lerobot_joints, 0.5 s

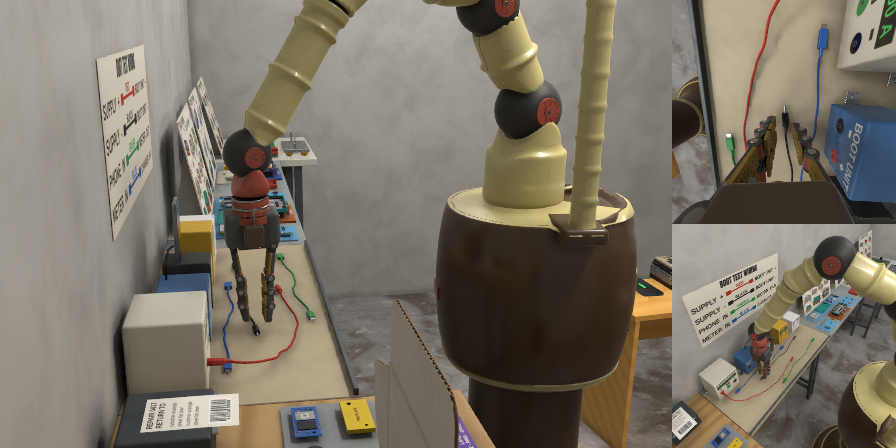R joints -24 28 28 91 0 33 -79, 552 238 44, -1 -1 -100, 97 23 -1, 24. Torso joints 253. Base. Camera 401 1433 538, 1 -96 -27, -100 -1 -1
{"j1.pos": -24.5, "j2.pos": 28.1, "j3.pos": 28.5, "j4.pos": 90.8, "j5.pos": -0.2, "j6.pos": 33.2, "j7.pos": -78.8, "grip.pos": 18, "t1.pos": 252.7, "forward.pos": 0.0, "left.pos": 0.0, "turn_left.pos": 0.0}

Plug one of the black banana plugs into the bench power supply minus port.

{"j1.pos": -24.5, "j2.pos": 28.3, "j3.pos": 28.4, "j4.pos": 90.6, "j5.pos": -0.2, "j6.pos": 33.3, "j7.pos": -78.8, "grip.pos": 18, "t1.pos": 252.7, "forward.pos": 0.0, "left.pos": 0.0, "turn_left.pos": 0.0}
